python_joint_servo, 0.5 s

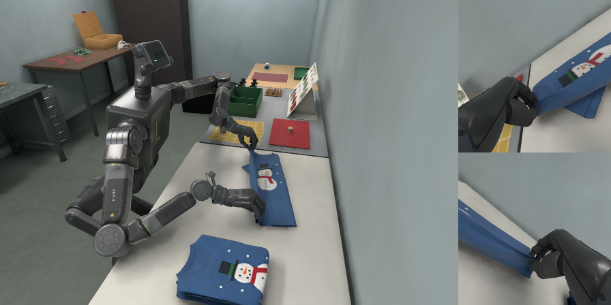R joints 16 52 -11 127 -161 50 -141, 532 -284 56, 54 6 -84, 84 9 54, 0, tips 16 45 122, 21 59 126, 4 57 125, -12 51 122, -27 52 109. L joints 105 43 -108 132 -149 86 -76, 488 138 60, 27 3 -96, -96 -10 -27, 0, tips 16 -45 122, 19 -59 125, 4 -57 125, -12 -53 122, -28 -54 109. Torso joints 181. Base. Camera 511 -1007 747, -9 84 -53, 99 11 1
right.servo_j([0.283, 0.911, -0.188, 2.213, -2.811, 0.872, -2.461])
right.gripper.move(0.000)
right.move_thumb(0.016, 0.045, 0.122)
right.move_index(0.021, 0.059, 0.126)
right.move_middle(0.004, 0.057, 0.125)
right.move_ring(-0.012, 0.051, 0.122)
right.move_little(-0.027, 0.052, 0.109)
left.servo_j([1.831, 0.747, -1.877, 2.304, -2.596, 1.508, -1.335])
left.gripper.move(0.000)
left.move_thumb(0.016, -0.045, 0.122)
left.move_index(0.019, -0.059, 0.125)
left.move_middle(0.004, -0.057, 0.125)
left.move_ring(-0.012, -0.053, 0.122)
left.move_little(-0.028, -0.054, 0.109)
torso.move(0.181)
base.move(0.000, 0.000, 0.000)

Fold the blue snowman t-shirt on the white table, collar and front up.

right.servo_j([0.449, 0.954, -0.273, 2.190, -2.635, 1.054, -2.496])
right.move_thumb(0.019, 0.071, 0.108)
right.move_index(0.020, 0.040, 0.117)
right.move_middle(0.004, 0.047, 0.121)
left.servo_j([1.831, 0.747, -1.877, 2.305, -2.596, 1.510, -1.334])
left.move_thumb(0.019, -0.069, 0.109)
left.move_index(0.020, -0.040, 0.118)
left.move_middle(0.005, -0.050, 0.121)
